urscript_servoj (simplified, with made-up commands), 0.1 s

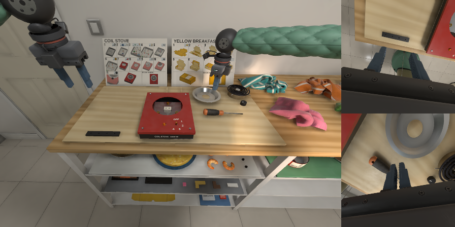R joints 112 47 -109 108 103 -83 1, 747 -212 128, 0 0 -100, 84 -54 0, 7. L joints 137 68 -112 134 110 -90 63, 529 300 264, 14 0 -99, 0 -100 0, 52. Torso joints 589. Base. Camera 145 2 476, 75 1 -66, 2 -100 0
right: servoj([1.9463, 0.8181, -1.8949, 1.8805, 1.7959, -1.4506, 0.0115])
right: rq_move(240)
left: servoj([2.3935, 1.1830, -1.9633, 2.3392, 1.9135, -1.5784, 1.1073])
left: rq_move(135)
set_torso([0.589])
set_base([0.000, 0.000, 0.0000])

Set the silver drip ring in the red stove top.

right: servoj([1.9508, 0.7501, -1.9097, 1.7536, 1.8261, -1.4489, 0.3114])
right: rq_move(236)
left: servoj([2.3960, 1.1839, -1.9615, 2.3398, 1.9162, -1.5801, 1.1076])
set_torso([0.588])
set_base([0.000, 0.000, -0.0001])
